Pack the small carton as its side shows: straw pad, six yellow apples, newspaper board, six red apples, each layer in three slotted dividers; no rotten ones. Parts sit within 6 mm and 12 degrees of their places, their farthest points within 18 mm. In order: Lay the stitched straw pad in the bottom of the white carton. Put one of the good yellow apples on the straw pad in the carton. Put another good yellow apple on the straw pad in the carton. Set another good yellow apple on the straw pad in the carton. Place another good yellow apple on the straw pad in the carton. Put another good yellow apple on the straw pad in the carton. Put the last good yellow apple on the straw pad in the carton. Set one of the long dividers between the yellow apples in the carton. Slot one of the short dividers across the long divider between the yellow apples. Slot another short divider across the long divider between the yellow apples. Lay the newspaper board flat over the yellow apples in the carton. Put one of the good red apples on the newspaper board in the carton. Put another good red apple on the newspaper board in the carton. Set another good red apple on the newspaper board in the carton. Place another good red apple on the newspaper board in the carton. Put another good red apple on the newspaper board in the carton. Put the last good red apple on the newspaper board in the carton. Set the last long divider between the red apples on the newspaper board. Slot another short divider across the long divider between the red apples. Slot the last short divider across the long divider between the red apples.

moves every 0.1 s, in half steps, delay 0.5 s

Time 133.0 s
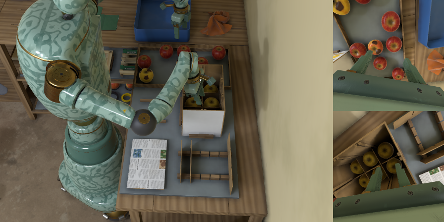C552 R526807507532595499463512408034e471769446 L509815621500600500544500590076e452754664

R493530409513524475500
R493536411515522475500
R490540417517522476500
R482544420517522476500
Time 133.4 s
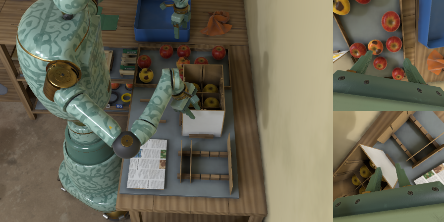C552 R521808487548588499449527418034e456772427 L509815621500600500544500590076e452754664

R471546427517522474500
R458546438519520474500
R443544450519518474500
R429538465521518474500
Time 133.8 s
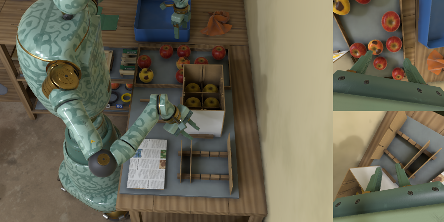C552 R520816467564577499442547433034e437775413 L509815621500600500544500590076e452754664

R422532476521516474500
R417526486521514474500
R412522493523514472500
R410518499525514472500
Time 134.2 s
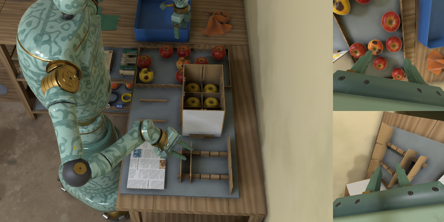C552 R511826453577563497444566450034e418772405 L509815621500600500544500590076e452754664

R409516503525512472500
R409514503525512472500
R409512505527510473500
R407510507527508473500
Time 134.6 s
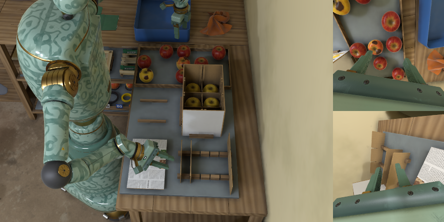C552 R492833449588548497454583469034e405768403 L509815621500600500544500590076e452754664

R407510509522506476500
R409512509514504485500
R421512506e481514506
R447508505
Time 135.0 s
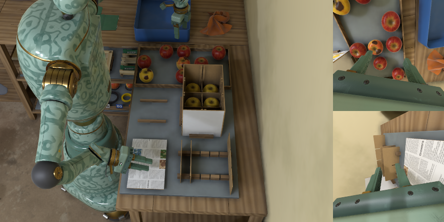C552 R472836450595530497470595490034e399769403 L509815621500600500544500590076e452754664

R472504503
R488502501
hold
hold
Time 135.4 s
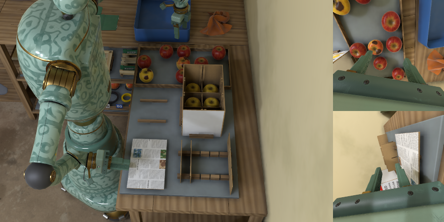C552 R452839451598520497480598501034e393774405 L509815621500600500544500590076e452754664

hold
hold
hold
R502500500
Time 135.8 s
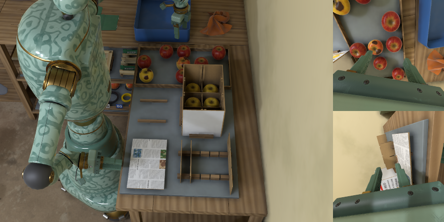C552 R448840452598520497480598501034e392774405 L509815621500600500544500590076e452754664

hold
R500500500
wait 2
R501506506
R504514517
R507524529
R510534539500502500500
R510538545
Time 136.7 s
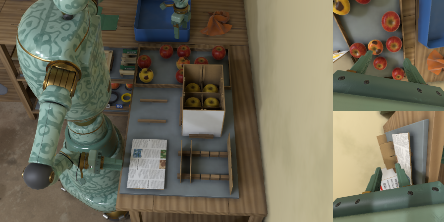C552 R448840452598520497480598501034e392775405 L509815621500600500544500590076e452754664

R510538545
R509528533
R506518521500500500500
hold
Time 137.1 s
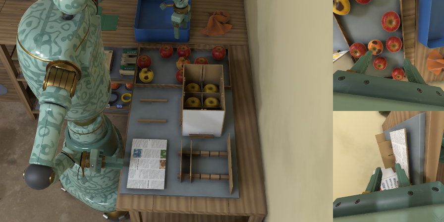C552 R450844456598520497481598501034e390783409 L509815621500600500544500590076e452754664

hold
hold
hold
R500500500
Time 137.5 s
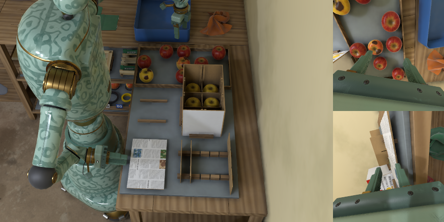C552 R452851465598519496481598501034e389792415 L509815621500600500544500590076e452754664

R500502500
R498504500
R498504500
R500504500
R500506500
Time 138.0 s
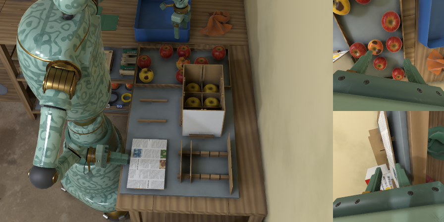C552 R452852465598519496481598501034e389792415 L509815621500600500544500590076e452754664

R500508500
R500508502
R500500500
R500498500
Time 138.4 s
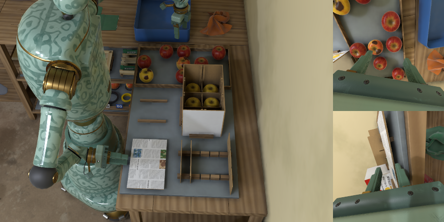C552 R452853465598519496481598501034e389793415 L509815621500600500544500590076e452754664

hold
hold
hold
hold
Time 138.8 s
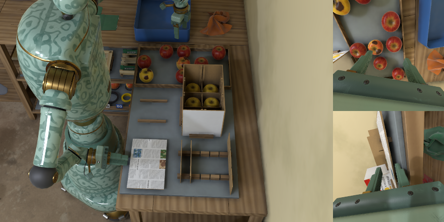C552 R452854465598519496481598501034e389793416 L509815621500600500544500590076e452754664

R506500501
R514500499
R518500500
R520500498
R520500498
R518500500
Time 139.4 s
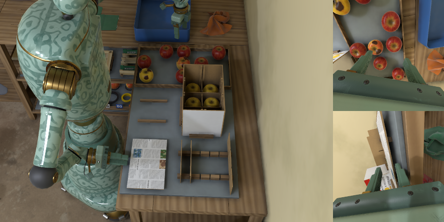C552 R452854465598519496481598501034e389793416 L509815621500600500544500590076e452754664

hold
R502500500502500500482
R500494500
R500490500
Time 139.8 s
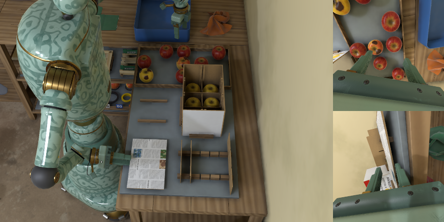C552 R456854465598519496481598501034e390794416 L509815621500600500544500590076e452754664

R500492500
hold
hold
R500500500498500500484
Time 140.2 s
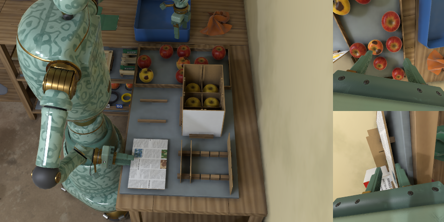C552 R458853465598520496481598502015e391793415 L509815621500600500544500590076e452754664

hold
hold
hold
R498498500
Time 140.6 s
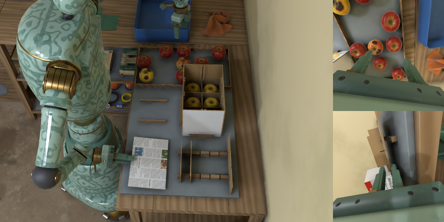C552 R458852465598520496481598502016e391793415 L509815621500600500544500590076e452754664

R494488499
R490476499
R486464501
R486454499
R501446488
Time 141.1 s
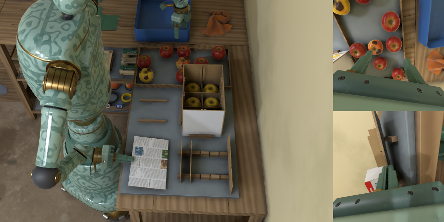C552 R458852465598519496481598501003e391793415 L509815621500600500544500590076e452754664

R523440474
R543442456
R560444444
R568450438
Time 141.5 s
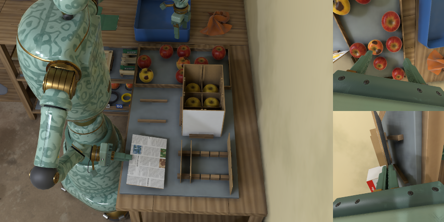C552 R456846465598520496480598501003e390788412 L509815621500600500544500590076e452754664

R573454437
R574456441
R576456445500502500500
R582454448500502502500
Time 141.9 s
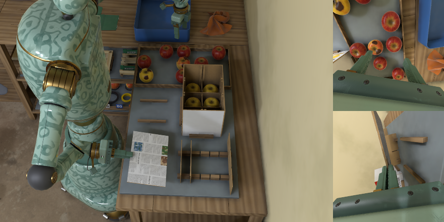C552 R462834458598520496480598501003e395774405 L509815621500600500544500590076e452754664

R583454454501500506500
R584454464501500512500
R587452474500502516500
R585448492500502518500
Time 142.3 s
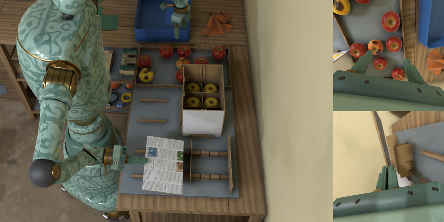C552 R478823444598520496480598501003e401760401 L509815621500600500544500590076e452754664

R581446514500500518500
R571446537500500518500
R561444558502500518500e541572512
R547450577502500520500e564578520
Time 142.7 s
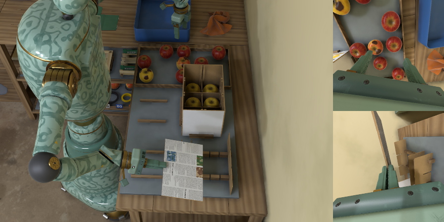C552 R497813435596526496474597502003e404752400 L509815621500600500544500590076e452754664

R535456588500498520500e581576530
R525462595500498518500e594568542
R518464598502498518500
R510468599502500518500
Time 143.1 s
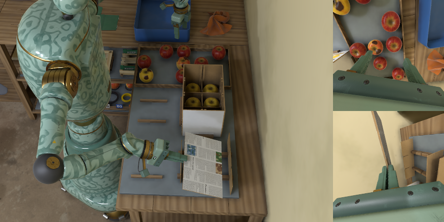C552 R515801440592539495461592503003e409762402 L509815621500600500544500590076e452754664

R506470601500500518500
R504472601500500518500
R502472601500500518500
R500476602500500518500
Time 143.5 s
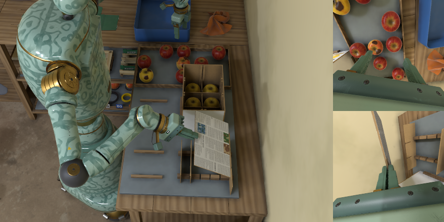C552 R522791459585552496448585503003e430777411 L509815621500600500544500590076e452754664

R498478604500500518500
R498480602500500518500
R498484602502500518500
R502488605502500518500
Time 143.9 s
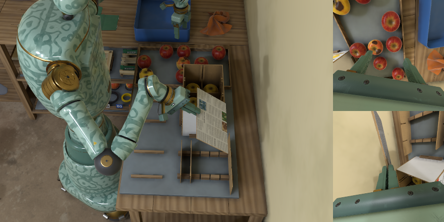C552 R523785482577564497436577504003e453781428 L509815621500600500544500590076e452754664

R506490603502498516500
R515496594502498516500e531474590
R522502581503500514500e522488587
R521506556501500510500e510498561
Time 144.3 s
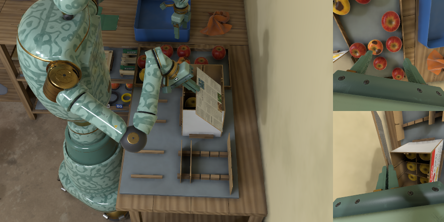C552 R523781505567574497426567504003e471772447 L509815621500600500544500590076e452754664

R517504530
R509502511502500502500
hold
hold
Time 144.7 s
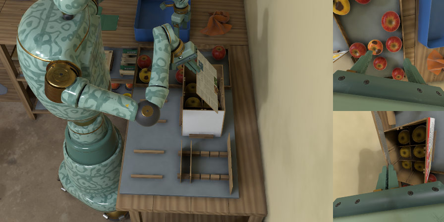C552 R526779527556583498417556504003e478765467 L509815621500600500544500590076e452754664

hold
R504508498500498498500
R508522499
R510542499
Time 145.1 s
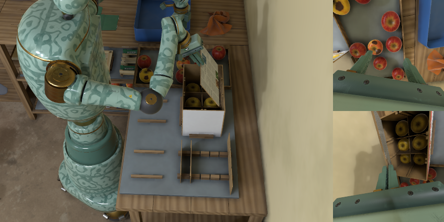C552 R529780533553585498415553505003e479765472 L509815621500600500544500590076e452754664

R508558501500500496500
R504570500
R500572500498500496500
R500566500499500494500
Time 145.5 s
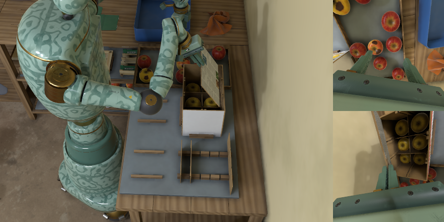C552 R530783533553585499415553504003e478768472 L509815621500600500544500590076e452754664

R498558500
R498542500
R498524500
R498510500
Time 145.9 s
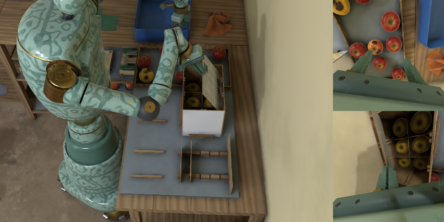C552 R531797533555583498417555504003e475777472 L509815621500600500544500590076e452754664

hold
hold
hold
R502504500499500506510
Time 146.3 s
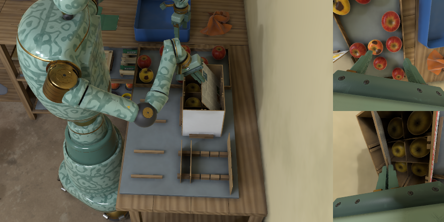C552 R531807534557582498418557504003e473783470 L509815621500600500544500590076e452754664

R502506500501500510521
R500510500500500518500
R498510498502500524517
R496512500501498526500
R496516500501498526518
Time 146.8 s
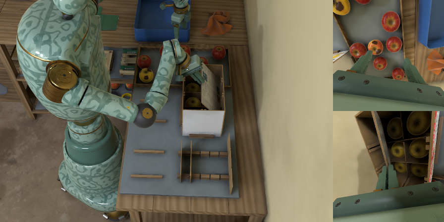C552 R531807534557582498418557504003e473783471 L509815621500600500544500590076e452754664

R496520500501500528500
R496524500501500528514
R496526500501500528500
R494528499501500526505
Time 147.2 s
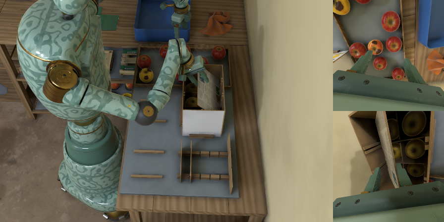C552 R531810533544590499410544504041e474781473 L509815621500600500544500590076e452754664

R492528501500500522500
R492526501500500518500
R490524499501500514500
R488524499501500514500
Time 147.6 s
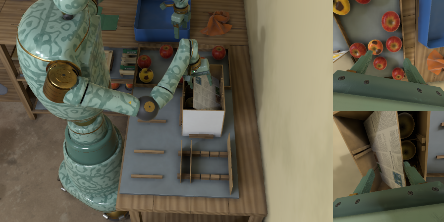C552 R530815533524597500403524504073e475779478 L509815621500600500544500590076e452754664

R488524501501500512500
R488524501501500512500
R488522501501500510500
R492518499501500508500
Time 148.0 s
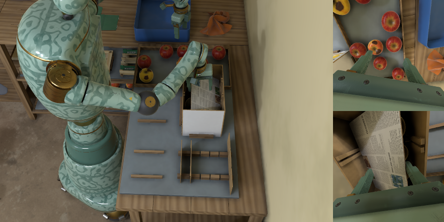C552 R529821534507600501400507504078e475778482 L509815621500600500544500590076e452754664

R494510499
R498504500
hold
hold
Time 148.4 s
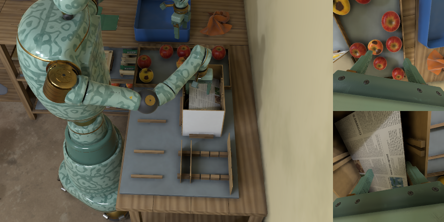C552 R526826534497600501400497504078e475779484 L509815621500600500544500590076e452754664

R500488498 L494508501502496500508
R500476498 L486518503504490500500
R500468500 L473532505510484499500
R500462498 L463546508514476497500
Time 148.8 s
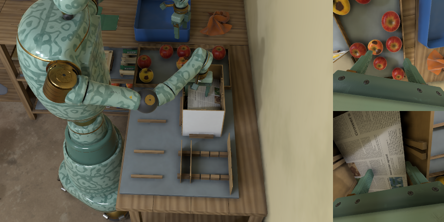C552 R525828534494600501400494504078e474780485 L509815621500600500544500590076e452754664

R506456484 L457556508517472496500
R512456465 L453562509517470496500
R512456439 L455558510517470496500
R507458414 L459552508515472495500
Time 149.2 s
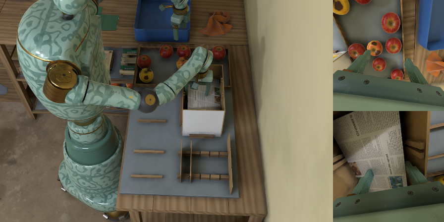C552 R525825534494600501400494504078e475778484 L507818622500600502540498592084e451755665

R494466403e496496419 L470536503511482495500
R482476400 L482522502506490497500
R472484401498504500500 L492508501
R464490402498508500500 L496502500500498500500
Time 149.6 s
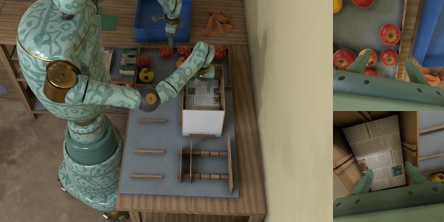C552 R527816528495600501400495504078e477774478 L497831624501599515519485597084e449759666

R457498403500510500500
R453502403500510500500e453508409
R451506405498508500500e446512414
R449510408498508500500e440510418
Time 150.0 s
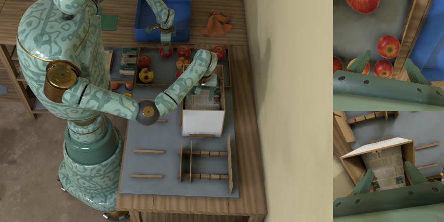C552 R525809507495600502400495504078e474773457 L492838625502597522506478597084e449761666

R449514406500510498500e433508423
R453518407500510498500e429508431
R459520411500508500500e433508443
R468518422500506500500e442506456
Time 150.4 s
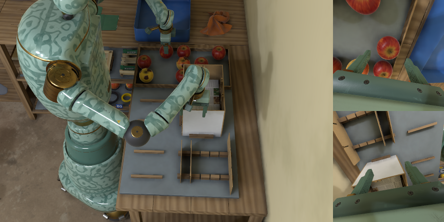C552 R516808486497600501401497511078e464774437 L492838625502597522506478597084e449761666

R479512444498504500500e459502470
R487506467498504500500e476500483
R493504485
hold
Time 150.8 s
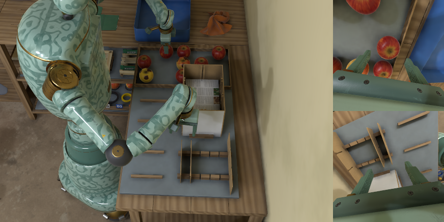C552 R506812466499600501402499518078e449776422 L492838625502597522506478597084e449761666

hold
hold
L498508504
L497520506
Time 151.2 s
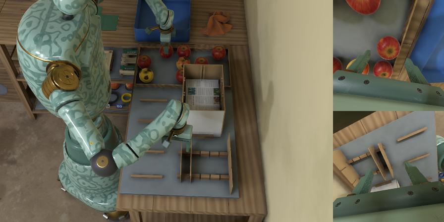C552 R502814455500600501402500521078e442777417 L492838625502597522506478597084e449761666

L497538510502500500500
L497552512
L499554512
L499546510
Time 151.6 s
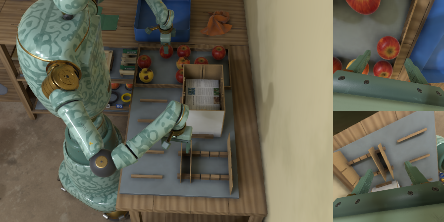C552 R502814455500600501402500521078e442777417 L492839625502597522506478597084e449761666

L499536508
L499524506
hold
L500502502
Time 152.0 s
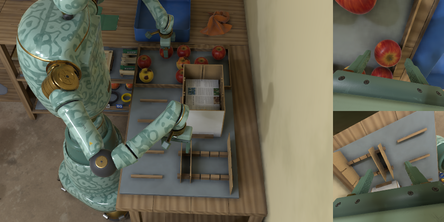C552 R502814455500600501402499521078e442777417 L491849627501597523506477597084e449765665

hold
hold
L498498500500500500483
hold
